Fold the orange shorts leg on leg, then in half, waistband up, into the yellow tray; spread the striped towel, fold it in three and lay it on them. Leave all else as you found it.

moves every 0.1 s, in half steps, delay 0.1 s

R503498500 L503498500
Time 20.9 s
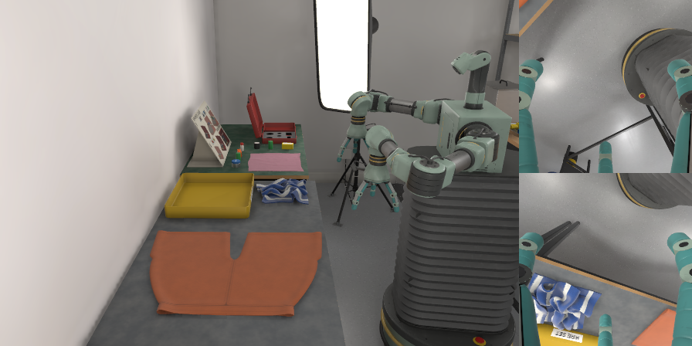C522 R603663707500600500485500401142t500418647i571541647m429541647e632616769 L601672609500600500515500599142t500582647i571459647m429459647e618621542

B501503500
B502510502
B504519503
B506530505
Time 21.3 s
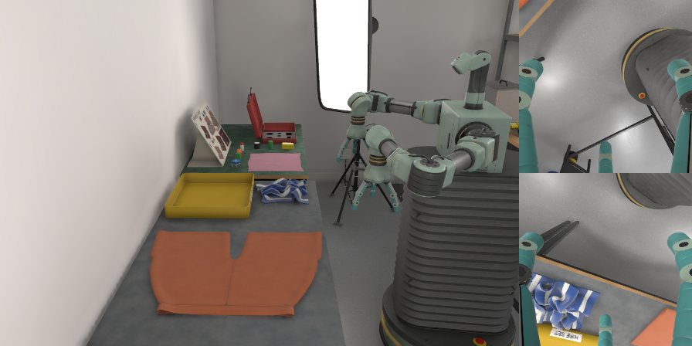C522 R602663705500600499485499401142t500418647i571541647m429541647e631616768 L600671607500600500515500599142t500582647i571459647m429459647e618621540

L499500493 B509539506
B511548508
B512555509
B513561510
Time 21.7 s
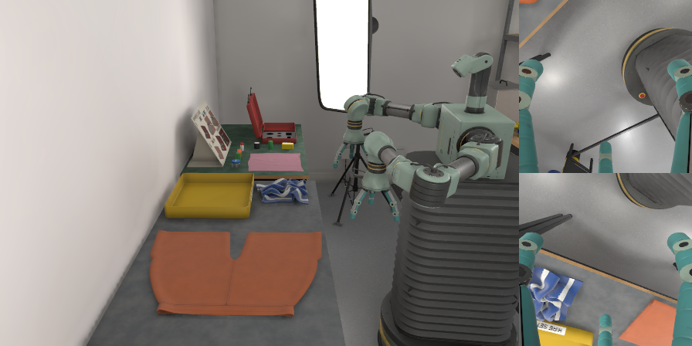C522 R595663686500600500487500401142t500418647i571541647m429541647e623616752 L595672588500600500513500599142t500582647i571459647m429459647e614621524

B514565511
B514568512
B514570512
B515570511
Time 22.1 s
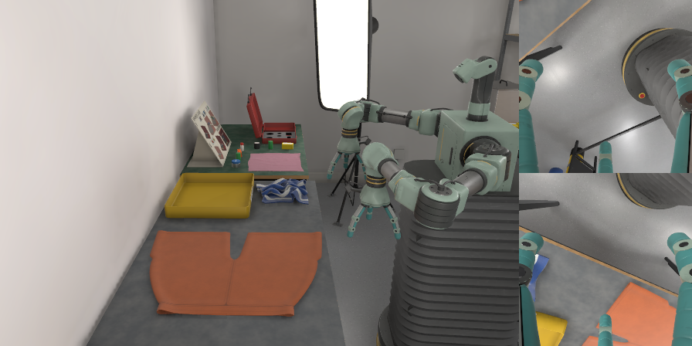C522 R584663656500600500490500400142t500418647i571541647m429541647e611616724 L587672559500600500510500599142t500582647i571459647m429459647e609621496

B515569511
B514565511
B513561510
B512555509
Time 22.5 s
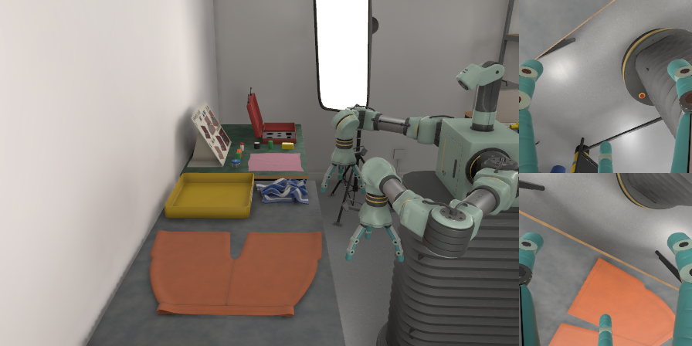C522 R574663625500600500493500400142t500418647i571541647m429541647e599616694 L580672528500600500507500600142t500582647i571459647m429459647e604621466

B510548508
B508539507
B507530505
B505520503
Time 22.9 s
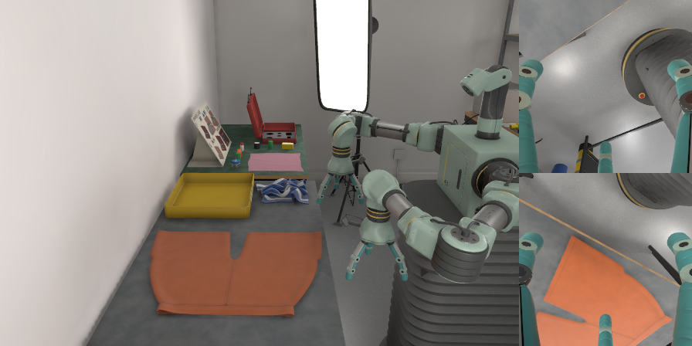C522 R568663604500600500495500400142t500418647i571541647m429541647e591616672 L576672507500600500505500600142t500582647i571459647m429459647e601621444

B502510501
hold
hold
hold
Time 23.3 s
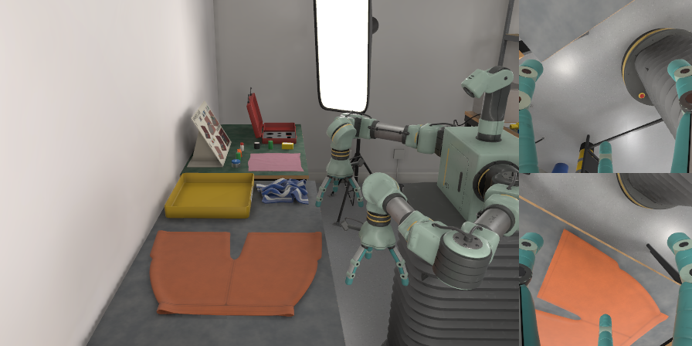C522 R567663600500600500496500400142t500418647i571541647m429541647e589616666 L575672503500600500504500600142t500582647i571459647m429459647e600621438

hold
hold
hold
hold
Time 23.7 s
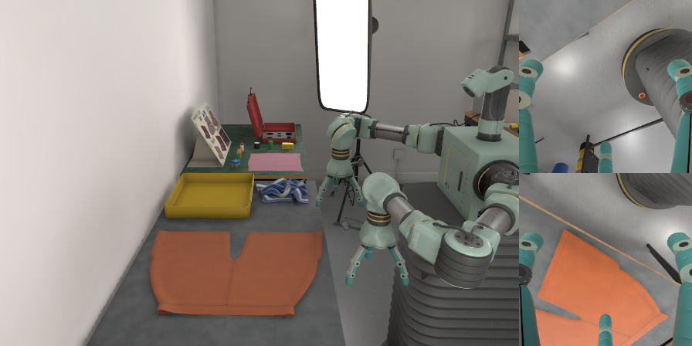C522 R567663600500600500496500400142t500418647i571541647m429541647e588616666 L575672503500600500504500600142t500582647i571459647m429459647e600621438

hold
R501502504500494500500t500506500i495497500m505497500 L494500502500494500500t500494500i495503500m505503500
R498508507500486500500t500512500i490494500m510494500 L485506505500486500500t500488500i489506500m511506500
R495514510500480500500t500511500i490494500m510494500 L476510505500480500500t500489500i490506500m510506500
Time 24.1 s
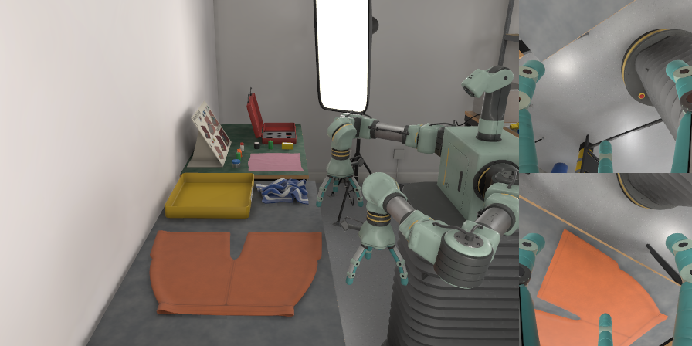C522 R567663600500600500497500400140t500422647i567539647m433539647e588616666 L575672503500600500503500600140t500578647i568461647m432461647e600621438

R494516511500476500500t500509499i491495499m509495499 L470510508500476500500t500491500i491505500m509505500
R494518511500472500500t500506500i491495500m509495500 L467510508498472501500t500494500i490506500m510506500
R494520511500470500500t500505500i490495500m510495500 L465512509498470501500t500495500i490506500m510506500
R493522514500468500500t500506500i490494500m510494500 L464514510500468500500t500495500i491505500m509505500
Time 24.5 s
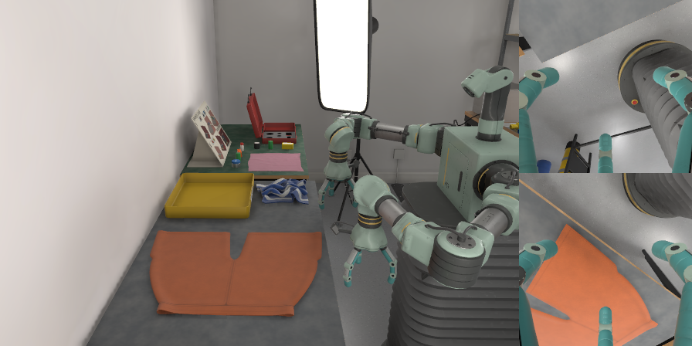C522 R565666602500600500512500401112t500434647i555532647m445532647e589617667 L569674504500600500488500599112t500566647i554469647m446469647e598622440

R492524515500466500500t500507500i490494500m510494500 L459516511500466500500t500493500i490506500m510506500
R490524516500464500500t500508500i490494500m510494500 L455518510501462502500t500492500i490506500m510506500
R489526515498462501500t500508500i490494500m510494500 L454518511498462501500t500492500i490506500m510506500
R489526518498460501500t500508500i490494500m510494500 L453520509498460501500t500492500i490506500m510506500
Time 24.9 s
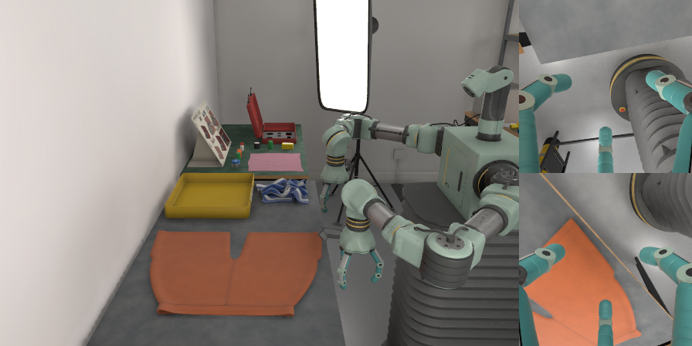C522 R563671604501600500532500405087t500443647i543525647m457525647e590618668 L562677506500600500468500595088t500557647i543475647m457475647e595625444

R489528518498458501500t500508500i490494500m510494500 L450518512498458501500t500491500i490506500m510506500
R489528518500456500500t500508500i495497500m505497500 L450520512501456502500t500491500i495503500m505503500
R489530518501456502500t500511500i496498500m504498500 L448520513501456502500t500489500i496502500m504502500
R487530516501456502500t500512500 L447522512500456500500t500488500
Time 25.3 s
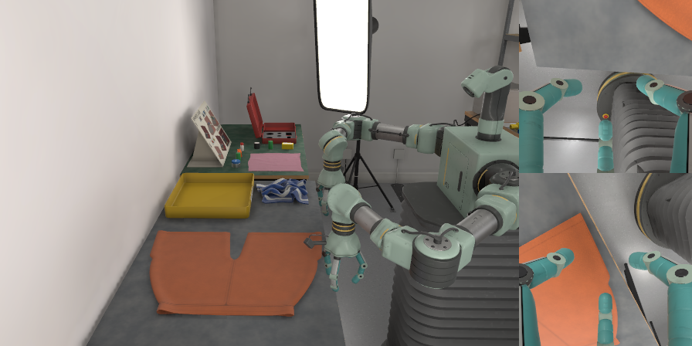C522 R561676607501600500555499416066t500453647i533519647m467519647e592619670 L553681508500600500445500584066t500546647i533481647m467481647e591628448

R487530519500456500500t500503500i494496499m506496499 L447522512498456501500t500495499i491505498m509505498
R487530519500454500500t500509497i485491495m515491495 L447522512498456501500t500497500i499501500m501501500
R489530518500454500500t500503500i501500500m499500500 L447520512500456503500t500498500
R489530518500456500500i505503501m495503501 L448520513500456503500
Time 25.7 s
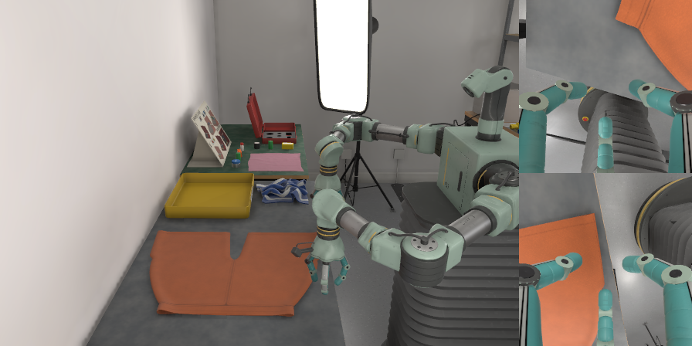C522 R559681610501600500575500434044t500464645i524513645m476513645e593620672 L544685510501600500426501567054t500538647i529484646m471484646e587631454

R490528516500458500500 L450520512500456503500
R487528516498460501500 L451520511500458500500m499499500
R490526516498460501500 L451518511500460500500
R489526515500462500500 L454516511500462500500
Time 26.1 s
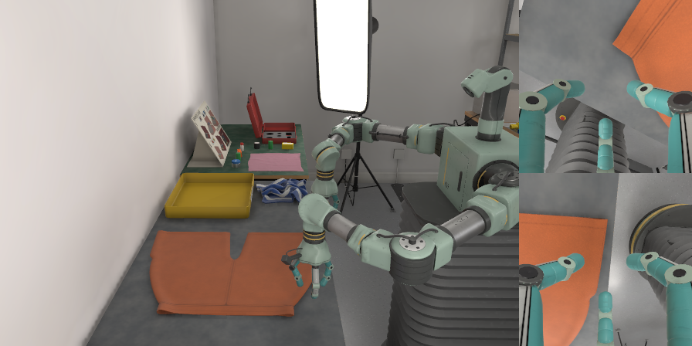C522 R556687613501600500589499454055t500464647i531518646m469518646e593621672 L534689512500600500411500545056t500536647i531483647m469482647e583634460

R491524513501462502500 L457516511498462501500
R491522513501464502500 L460516508498464501500
R492520512498466501500 L461516507500466503500
R493518514500470500500 L466514506501470502500
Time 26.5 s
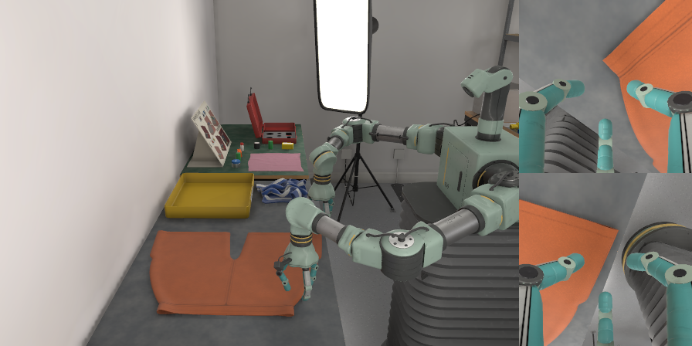C522 R554691615500600500597500475055t500464647i531518646m469518646e594622673 L527692513501600500403501525056t500536647i531483647m469482647e580636467

R494518511500474500500 L468512509501474502500
R494516508500476500500 L471510506500476500500
R495514507500478500500 L476508505498480501500
L486504502498486501500
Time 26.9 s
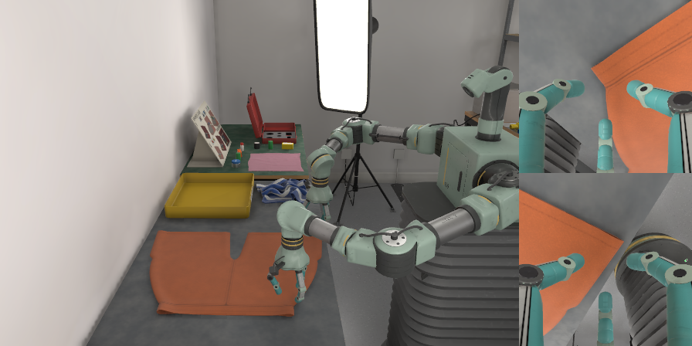C522 R553695617500600500600500491055t500464647i531518646m469518646e594623673 L521695515501600500400501509056t500536647i531483647m469482647e578638472

R500502503
hold
hold
hold
hold
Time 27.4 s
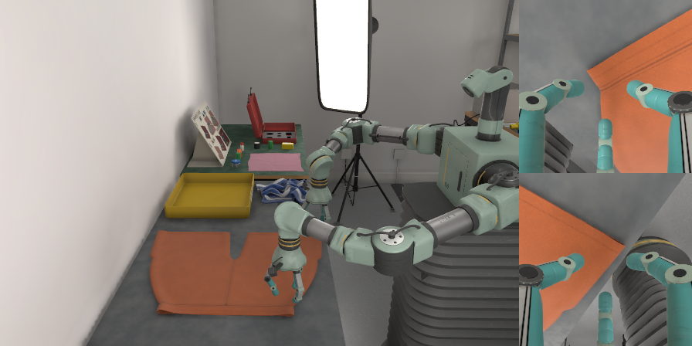C522 R552696618500600500600500495055t500464647i531518646m469518646e594624673 L519696515500600500400500505056t500536647i531483647m469482647e577638474

R504496499 L502496499
R504494499 L502494499
hold
hold
hold
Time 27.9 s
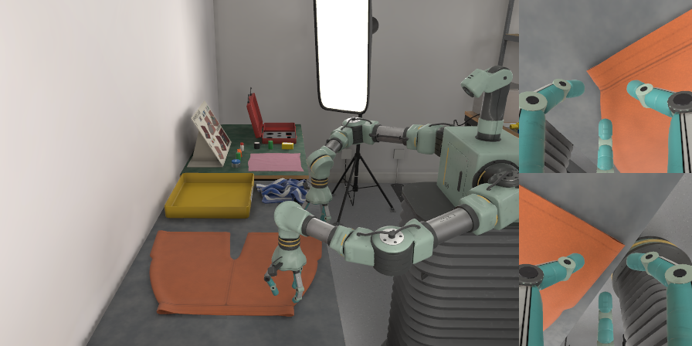C522 R553695618500600500600500495055t500464647i531518646m469518646e594623673 L519695515500600500400500505056t500536647i531483647m469482647e577638474

R502504499 L503504500
R502512499 L504512499
R502522499 L504522499
R502528499 L503526500
R500530497500498503500 L503532500
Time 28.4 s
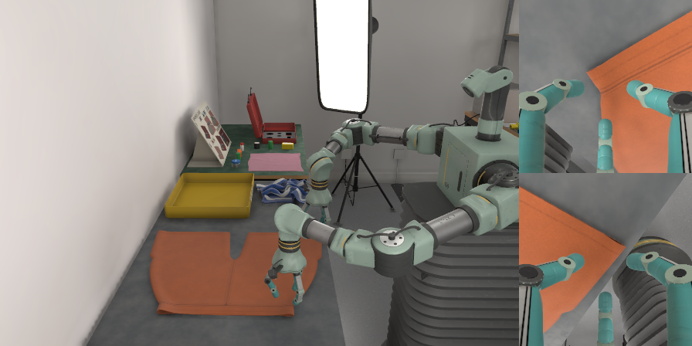C522 R553698618501600500600499495055t500464647i531518646m469518646e594625673 L519698515500600500400500505056t500536647i531483647m469482647e577639474

R500532497 L503532500
R503532497 L502532499
R503530497 L502530499501498502500
R502526499 L504528499
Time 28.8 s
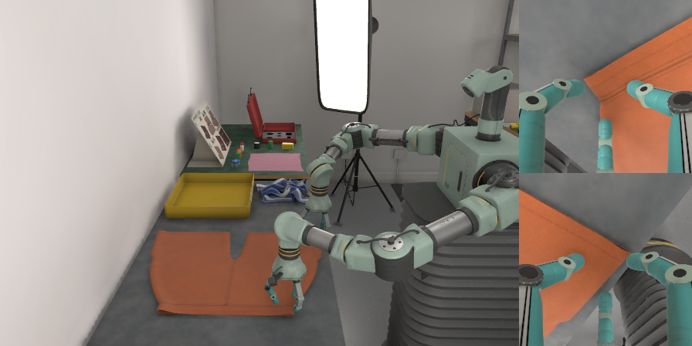C522 R552704617500600500600500496055t500464647i531518646m469518646e594628672 L519704515500600500400500505056t500536647i531483647m469482647e578642475

R502522499 L503522500
hold
R502504499 L502504499
hold
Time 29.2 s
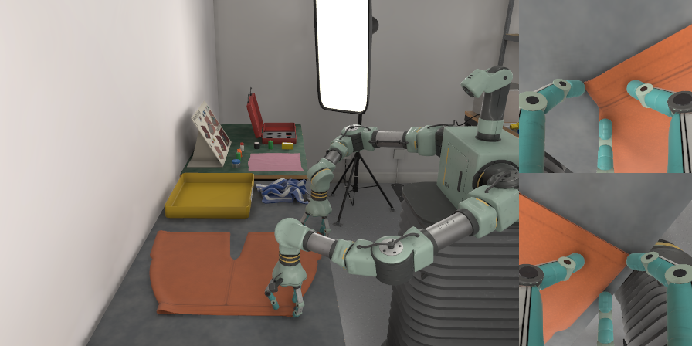C522 R552707617499600500600501496055t500464647i531518646m469518646e594631672 L519707515500600500400500504056t500536647i531483647m469482647e579645475

hold
R503502500 L503502500
R503504500 L503504500
L503504500
hold
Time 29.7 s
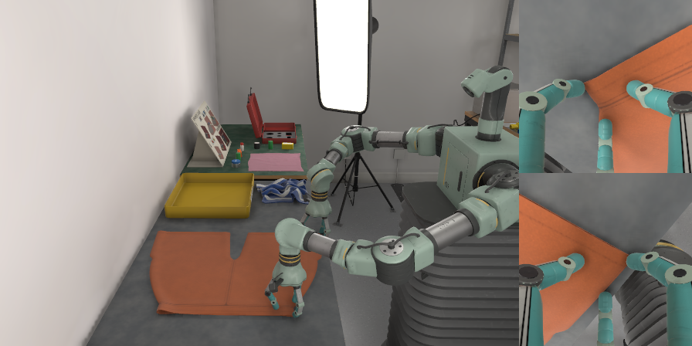C522 R552708617499600500600501496055t500464647i531518646m469518646e594631672 L519708515499600500400499504056t500536647i531483647m469482647e579645475

hold
Rt500505500i496498500m504498500 Lt500495500i495503500m504503500
hold
Rt500506500m504498500 Lt500495500i495503500m504503500
Rt500506500i496498500m504498500 Lt500494500i495503500m505503500
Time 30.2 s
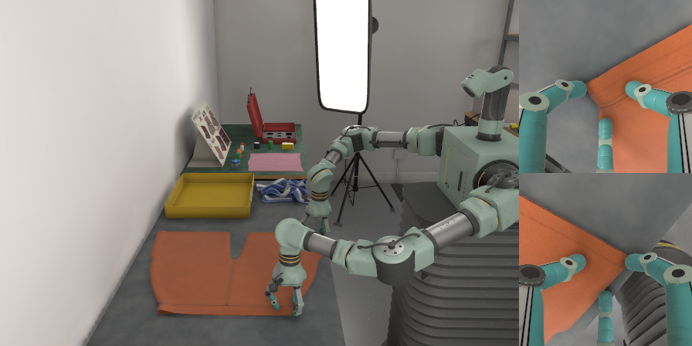C522 R552708617499600500600501496050t500467647i529516646m471516646e594631672 L519708515499600501400499504051t500534647i528484647m470483647e579645475

Rt500506499i496498500m504498500 Li495503500
Rt500506499i496498500m504498500 Lt500494500i495503500m505503500
Rt500506499i496498500m504498500 Lt500494499i494503499m506503499
Rt500505500i496498500m504497500 Lt500494499i494503499
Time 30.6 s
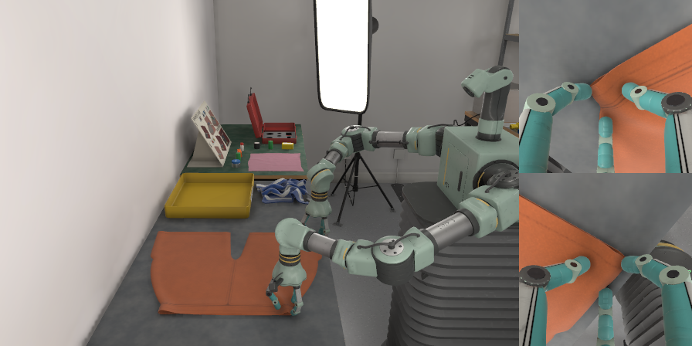C522 R552708617499600500600501496041t500472647i525514646m475514647e594631672 L519708515499600501400499504043t500530647i523487647m472484647e579645475

Rt500504500i496498500m504497500 Lt500494499i495503499m506503499
Rt500505500i496498500m504497500 Lt500495500i495503500
Rt500505500i496498500m505498500 Lt500495500i496502500m505502500
Rt500505500i496497500m505498500 Lt500495500i496502500m504502500
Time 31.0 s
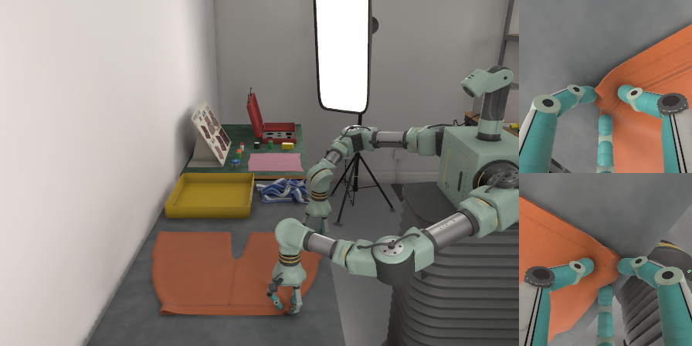C522 R552708617499600500600501496031t500476647i520512646m479512647e594631672 L519708515499600501400499504032t500524647i517490647m476486647e579645475

Rt500506500m505497500 Lt500499500i495503500m504502500
Rt500506499i496497500m505497499 Li495503500m505503500
Rt500506499i496498500m505497499 Li495503500
Rt500506499i496498500m505497499 Li494503499m506503499
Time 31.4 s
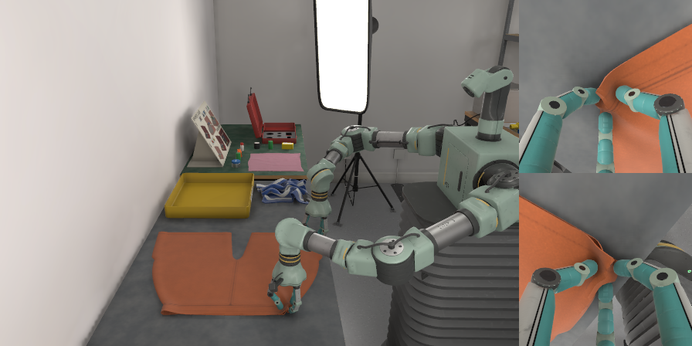C522 R552708617499600500600501496021t500482647i516510646m485509647e594631672 L519708515499600501400499504025t500523647i513493647m478488647e579645475

Rt500506500i496497500m504497500 Li494503499m504502499
Rt500500499i496497500m504497500 Li494503499m502500499
Rt500499499i496497500m504497500 Li495503500
Ri495497499m505497499 Li495503500
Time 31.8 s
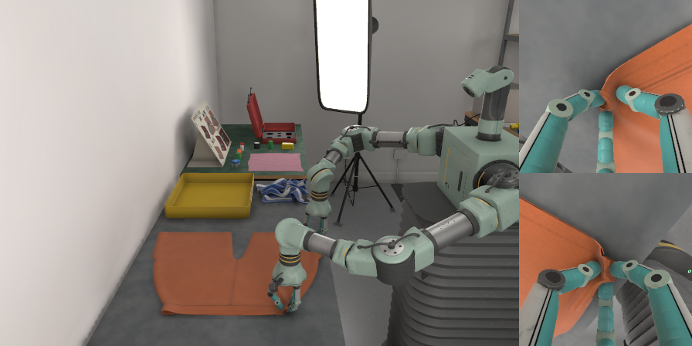C522 R552708617499600500600501496013t500484647i512507647m488507647e594631672 L519708515499600501400499504020t500523647i507496647m480489647e579645475

Ri495497500m506497499 Li495503500
Ri495497500m506497499 Lt500495498i494503496m506503497
Ri498500499m506496499 Lt500486494i484509487m518510491
Rm505497499 Lt500478489i476514478m527515484
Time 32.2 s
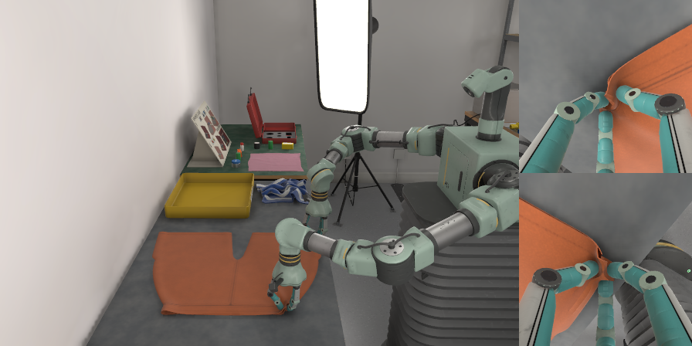C522 R552708617499600500600501496010t500482647i510505648m491505648e594631672 L519708515499600500400499504016t500522647i503499647m481489646e579645475

Rt500509496i486493492m513492491 Lt500478489i476514478m526514483
Rt500518491i476487484m523487482 L503502497i477513479m524513484
Rt500523486i469483475m529483474
Rt500522487i470485476
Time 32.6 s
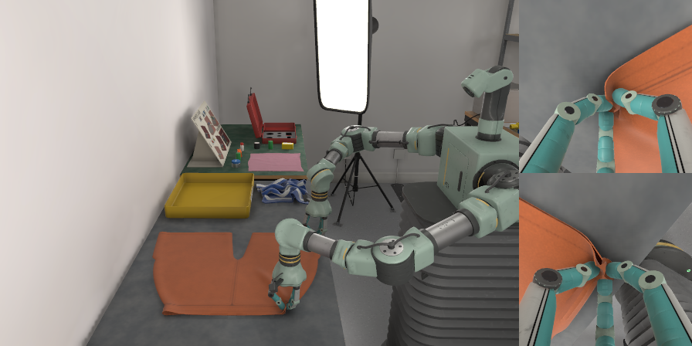C522 R552708617499600500600501496006t500484646i509503646m493503647e594631672 L519708515499600500400499504007t500517645i500501644m486493644e579645476

Rt500521488m529485476
Ri470486477
hold
hold
hold
hold
hold
hold
hold
Lm524513484
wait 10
R503492500 L506496498
R503482500 L506488498499500498500
R506470500 L509482498
R507462502 L511474498
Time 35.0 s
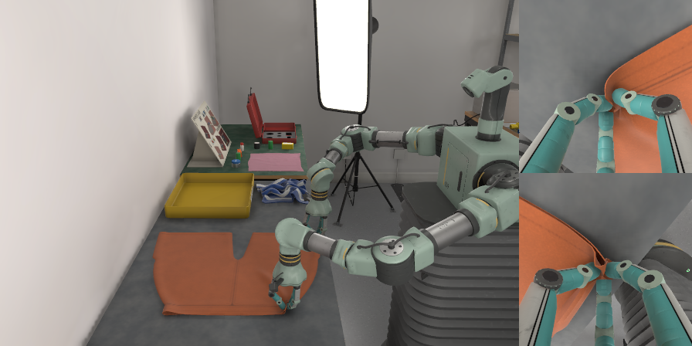C522 R552707617499600500600501496004t500485645i509502646m493501646e594631672 L520707515500600500400500504007t500517645i500501644m486493644e579645475

R510456502500502500500 L517470498
R511452501 L520468499499500498500
R516450500 L521468497
R517448498 L523468499i477513479
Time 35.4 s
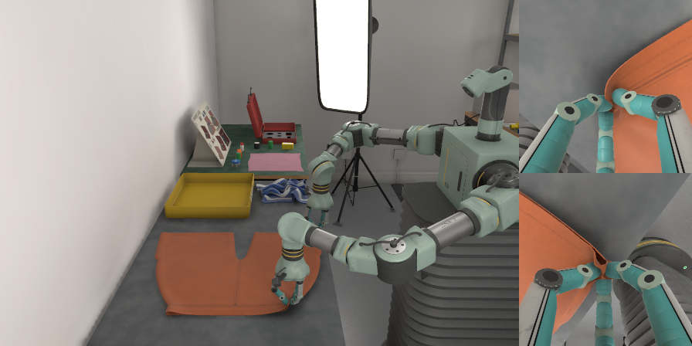C522 R554700617499600500600501495004t500485645i509502646m493501646e594627673 L522703515500600500400500504007t500517645i500501644m486493644e579643473

R523448499500500497500 L527468498
R526448499 L531468497
R531450499 L537468497
R536450498 L540470497
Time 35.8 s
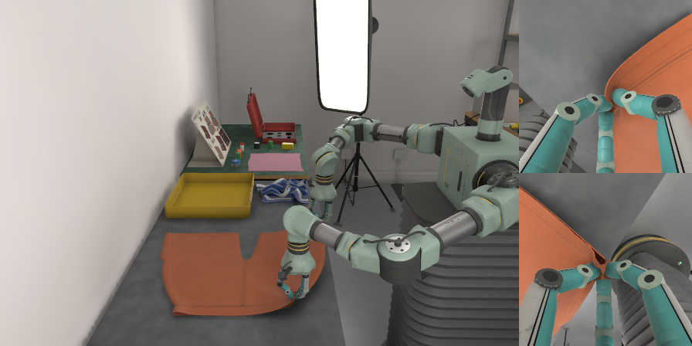C522 R557691617500600500600500495004t500485645i509502646m493501646e595622675 L526698514500600499400500504007t500517645i499501644m486493644e580640469

R538454499 L543472497
R540456497 L543476497
R538460499 L543478497
R537464497 L541480499
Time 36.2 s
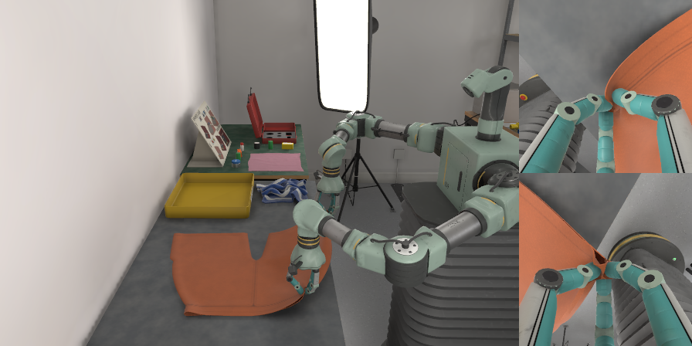C522 R563684617500600500600500495004t500486645i509502646m493501646e598618678 L533694514500600499400500504007t500517645i499501644m486493644e582639464

R536470498 L536482498
R531476499 L533486498
R521482500 L521490497
hold
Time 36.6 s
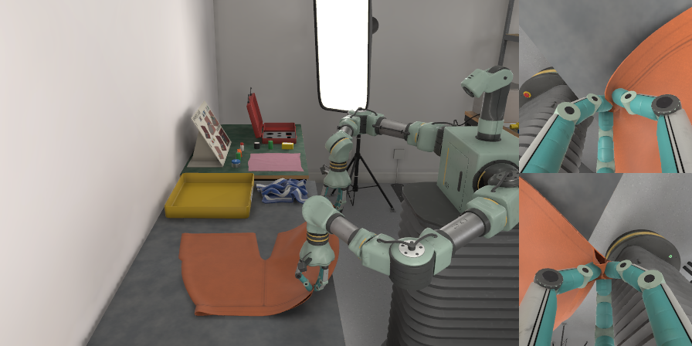C522 R569679617500600500600500495004t500486645i509501646m493501646e600615679 L539691514500600499400500504007t500517645i499501644m486493644e584638461

hold
L503498500
hold
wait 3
R516492500 L516494500
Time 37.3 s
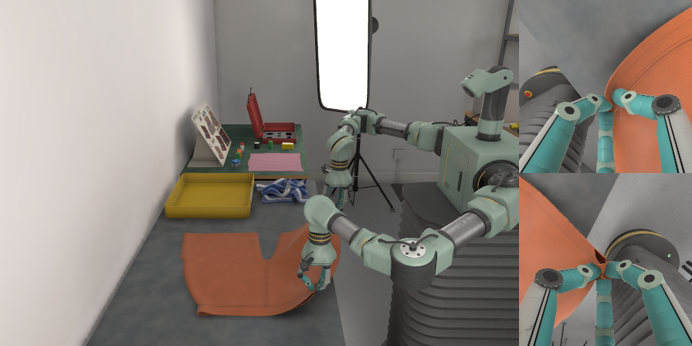C522 R569679617501600500600499495004t500486645i509501646m493501646e600615680 L540691514501600499400501504007t500517645i499501644m486493644e584638460

R530488498 L530490498
R546482498 L543486497
R550478497 L550484497
R553476497501500502500 L556482497
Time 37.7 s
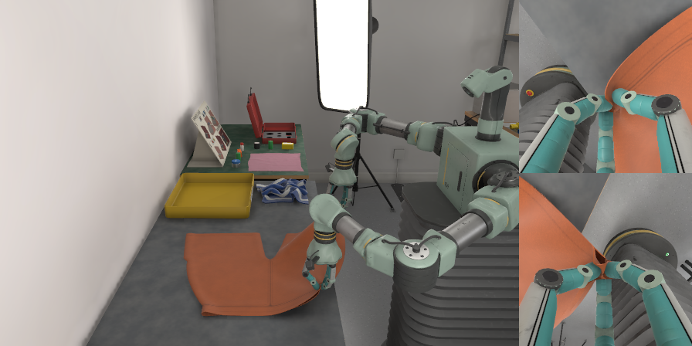C522 R574677616500600500600500495004t500486645i509501646m493501646e601614681 L544690514500600499400500504007t500517645i499501644m486493644e585638458

R551476498 L558482497
R551474498 L558482497
R548472498 L557482498
R543470497 L550482499501500502500
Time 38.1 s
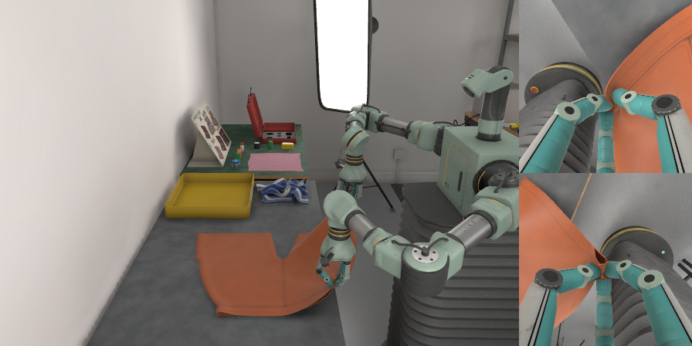C522 R583673616500600500600500496004t500486645i509501646m493501646e603613683 L554687513500600499400500504007t500517645i499501644m486493644e588637454

R536468498 L544482499
R526468499 L533482498
R516466500 L521482497
R504466499 L510482499
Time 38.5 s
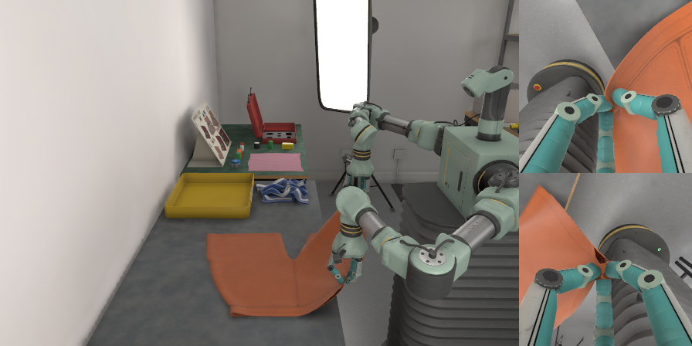C522 R588668616500600500600500495004t500486645i509501646m493501646e604610684 L561685513499600500400499504007t500517645i499501644m486493644e591637451

R494464500 L503484500
R486464499 L500484500
R479466500 L498486501
R470466502 L497486500
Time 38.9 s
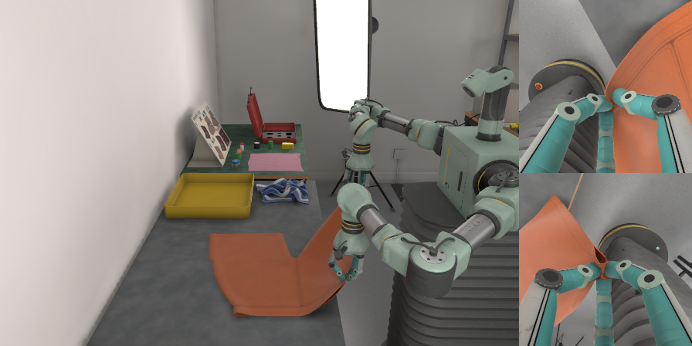C522 R587663616500600500600500496004t500486645i509501646m493501646e604607683 L561682513500600500400500504007t500517645i499501644m486493644e590635450

R463466503 L494488500
R456468504 L490488501
R450468503 L487488500
R446470502 L483490502
